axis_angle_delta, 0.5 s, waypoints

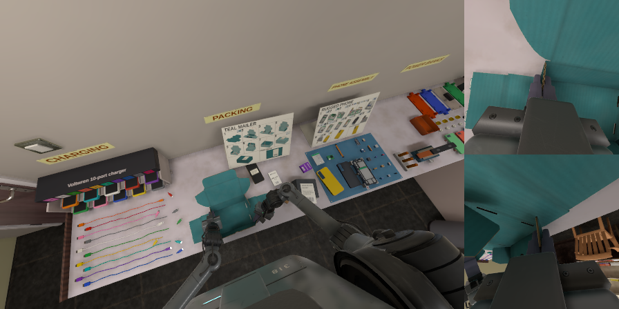R 142 -140 888, -32 48 -82, -71 -69 -13, 6. L 254 89 902, 53 -3 -85, -4 -100 2, 6. Base. Head -20 69. Camera 213 -19 1847, 34 -12 -93, -34 -94 0

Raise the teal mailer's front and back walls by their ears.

right position: 0.2 0.8 -0.5; rotation: 0.06 0.74 -0.67 12.2; gripper: 0.0
left position: -0.2 0.6 -0.7; rotation: -0.05 -0.97 -0.23 19.1; gripper: 0.0
base: 0.0 0.0 0.0
